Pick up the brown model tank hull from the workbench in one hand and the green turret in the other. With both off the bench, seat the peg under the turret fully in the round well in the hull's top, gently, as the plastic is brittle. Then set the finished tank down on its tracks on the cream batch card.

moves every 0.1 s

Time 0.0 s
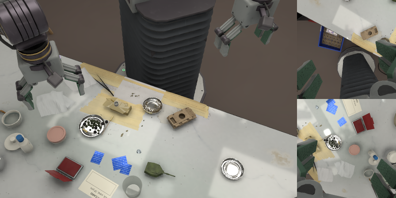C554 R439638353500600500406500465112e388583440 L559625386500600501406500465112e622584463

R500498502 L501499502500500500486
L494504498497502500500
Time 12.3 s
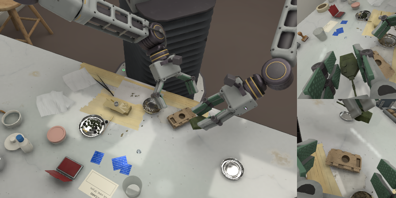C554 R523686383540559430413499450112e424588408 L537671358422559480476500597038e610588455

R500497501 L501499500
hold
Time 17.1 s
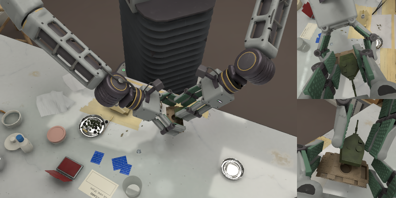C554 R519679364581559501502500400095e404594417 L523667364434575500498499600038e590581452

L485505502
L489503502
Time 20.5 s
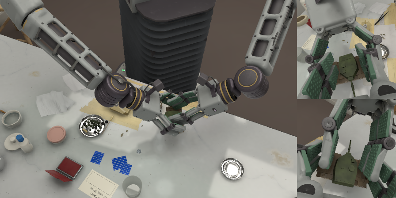C554 R519679364581559501502500400095e404594417 L519673364419559500499499600048e599592449

L524482501500498500500
L533478501500494500500
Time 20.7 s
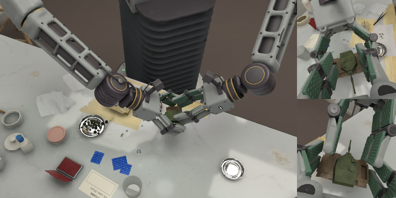C554 R519679364581559501502500400095e404594417 L524669364419559498498499600049e602590451

R499498500500502500500 L538478502500491500500e520480515
R496498498500506500500 L541477501500488500500
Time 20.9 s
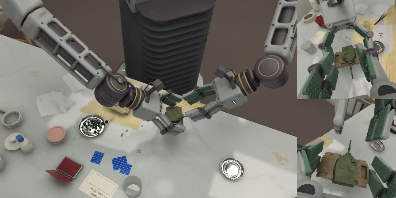C554 R519679363581559501500500400095e404594418 L532665364419559493491499600049e607585455

R493497495500511500500 L542478501500486500500
R490496493500515500500 L542479501500486500500
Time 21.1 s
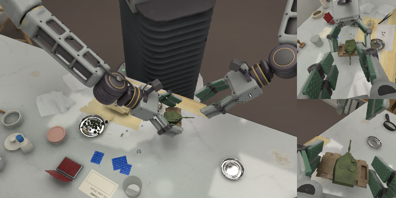C554 R518679362581558494493500400095e402594419 L541660364421559484480499598049e613579460

R489496491500518500500 L537480501500488500500
R489497491500518501500 L529484501500490500500
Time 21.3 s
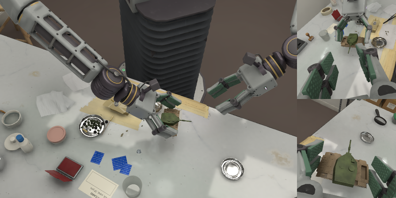C554 R515678360580558483479501402095e401592421 L550656364423559477471499596049e618575465

R488497491500518501500 L520490501501493500500
R488496490500518500500 L510494501
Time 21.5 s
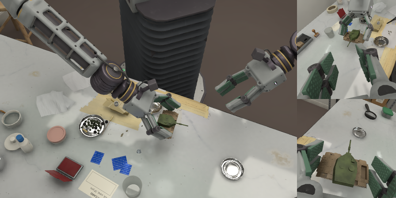C554 R513678358576559473466500406095e400589423 L554654364424559472465499594049e620573468

R488496491500518500500
R488496491500518501500
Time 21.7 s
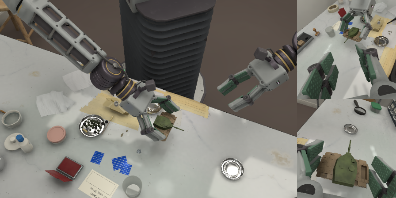C554 R510678356572558463454501411095e400586424 L555654364424559472465498594049e620573468

R489496491500518501500
R489496491500518501500
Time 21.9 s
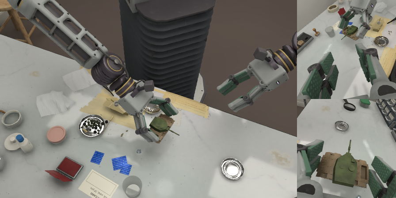C554 R507677353566559453442501419095e402582425 L555654364424559472465498594049e620573468

R487497491500518500500
R486496490500518500500e514487497
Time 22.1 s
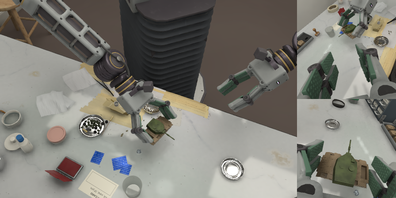C554 R505677351559559445431501428095e403580425 L555654364424559472465498594049e620573468

R486497490500518501500e516485496
R486496489499518501500e517486495
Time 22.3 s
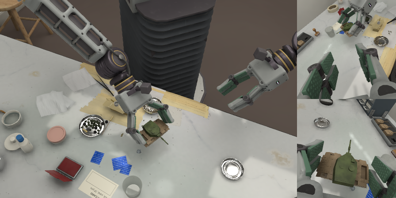C554 R501676348551559437422501438095e406577425 L555654364424559473465498594049e620573468

R484497489499518500500e517489494
R482497488500518500500e516491494
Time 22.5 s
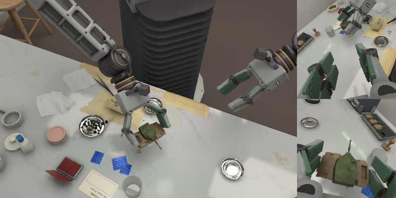C554 R498676346542559430414500449095e409574424 L555654364424559473465498594049e620573468

R481498486500518500500e513496493
R478498483500519501500e506505493
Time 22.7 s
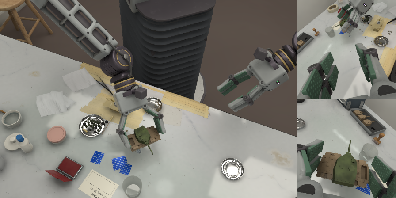C554 R493676342532559426408501461095e412573423 L555654364424559472465498594049e620573468

R474498480500519501500e504506493
R468500476500518500500e506503494
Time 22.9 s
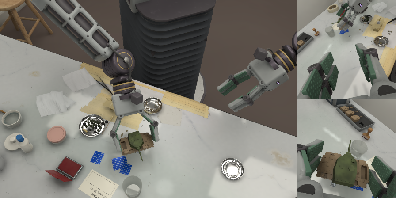C554 R488676338520559422403500475095e412574422 L555654364424559473465498594049e620573468

R464499472500518500500e504507493
R461500470500518500500e498514493
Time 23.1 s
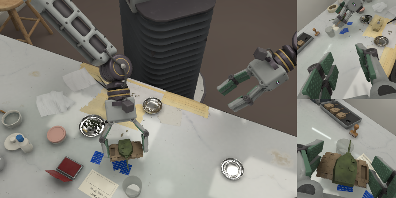C554 R479676331509559420401500489095e412575421 L555654364424559473465498594049e620573468

R462502471500517500500e501513491
R464508472500516501500e508511488
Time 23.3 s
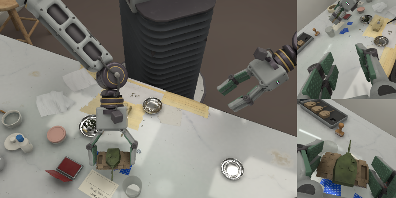C554 R471677325499560420400501502095e411578420 L555654364424559472465498594049e620573468

R471513476499513501500e513512485
R483522484499508500500e513516483
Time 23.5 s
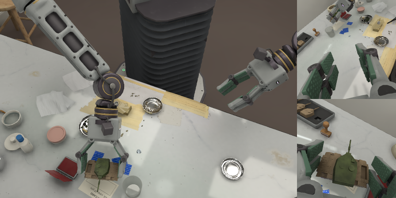C554 R464681319490559420401500512095e413581417 L555654364424559472465498594049e620573468

R492527490500504500500
R498528494500501500500
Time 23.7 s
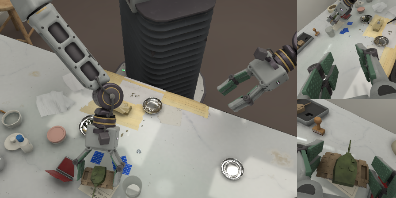C554 R462687316487559421401500516095e415584414 L555654364424559472465498594049e620573468

R500522498
R501510500
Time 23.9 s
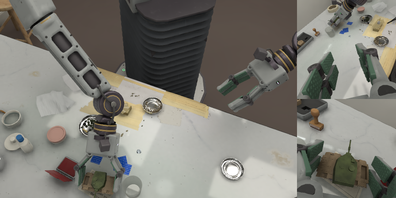C554 R462693315487559421401500516095e417588412 L555654364424559473465498594049e620573468

hold
hold
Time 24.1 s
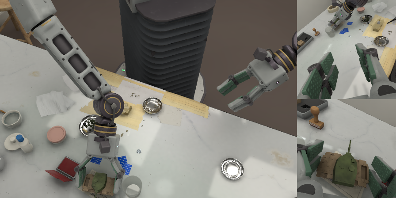C554 R462693315488559420401500516095e417588411 L555654364424559473465498594049e620573468

hold
hold
hold
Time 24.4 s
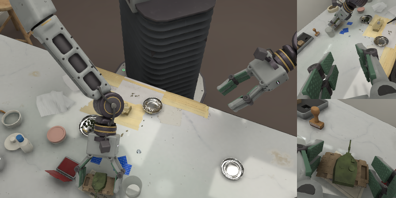C554 R462693315488559420401500515095e417588411 L555654364424559473465498594049e620573468

R501497502
R501497503
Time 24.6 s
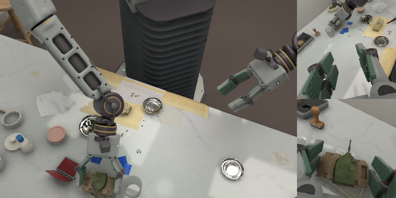C554 R462693315488559420401500515095e417588411 L555654364424559473465498594049e620573468

hold
hold
hold
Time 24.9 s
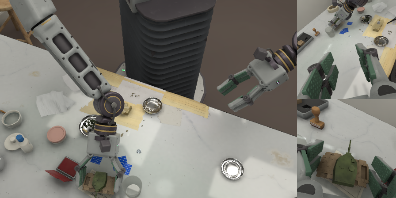C554 R462693315488559420401500515095e417588412 L555654364424559473465498594049e620573468

R500499501
R499501501
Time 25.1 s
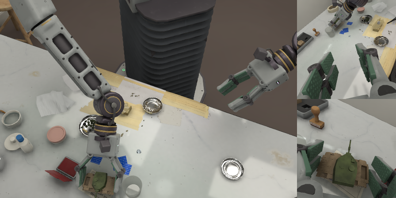C554 R462693315488559420401500515095e417588412 L555654364424559473465498594049e620573468

R499503501
R500503501
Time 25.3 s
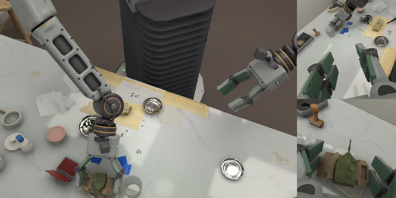C554 R461695315488559420401500516095e417589411 L555654364424559473465498594049e620573468

R500503501
R500503501
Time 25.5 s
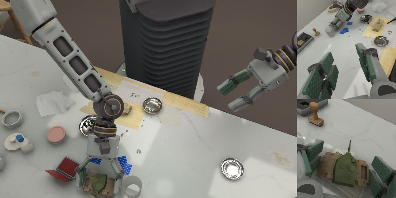C554 R461696315488559420401500516095e417590411 L555654364424559473465498594049e620573468

R501503501
R501502501
